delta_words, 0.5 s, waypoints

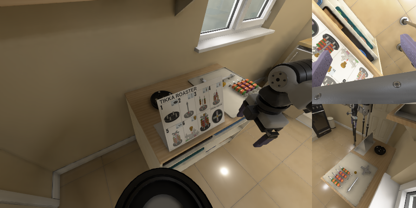R 331 375 232, 13 99 3, 1 2 -100, 110. Base. Head 8 47. Camera 656, 0 73 68, 100 0 0

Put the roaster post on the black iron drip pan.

R right 0 B512478503
